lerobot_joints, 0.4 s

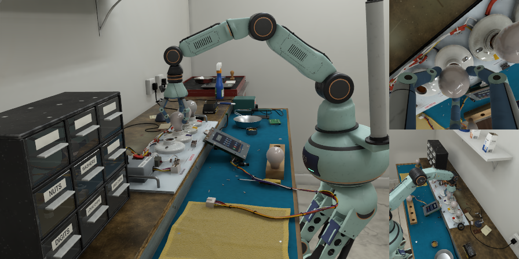R joints 7 37 67 1 68 168, 597 -71 1028, 0 0 -100, -100 -9 0, 55, tips 0 -36 146, 30 17 146, -29 21 146. Torso joints 286. Base. Camera 694 1391 1385, -11 -96 -27, -99 12 -4
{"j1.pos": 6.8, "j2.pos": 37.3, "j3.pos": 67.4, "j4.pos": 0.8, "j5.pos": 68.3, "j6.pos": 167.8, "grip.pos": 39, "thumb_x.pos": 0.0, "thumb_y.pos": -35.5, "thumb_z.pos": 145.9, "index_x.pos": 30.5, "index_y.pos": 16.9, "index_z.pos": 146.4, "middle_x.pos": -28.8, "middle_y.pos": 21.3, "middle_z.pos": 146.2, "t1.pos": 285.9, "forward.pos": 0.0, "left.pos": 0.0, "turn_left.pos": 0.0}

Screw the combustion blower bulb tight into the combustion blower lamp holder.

{"j1.pos": 6.7, "j2.pos": 37.2, "j3.pos": 67.3, "j4.pos": 0.9, "j5.pos": 68.4, "j6.pos": 168.5, "grip.pos": 43, "thumb_x.pos": 0.0, "thumb_y.pos": -40.1, "thumb_z.pos": 146.1, "index_x.pos": 34.3, "index_y.pos": 18.7, "index_z.pos": 146.7, "middle_x.pos": -31.9, "middle_y.pos": 24.7, "middle_z.pos": 146.5, "t1.pos": 286.0, "forward.pos": -0.1, "left.pos": -0.2, "turn_left.pos": 0.0}
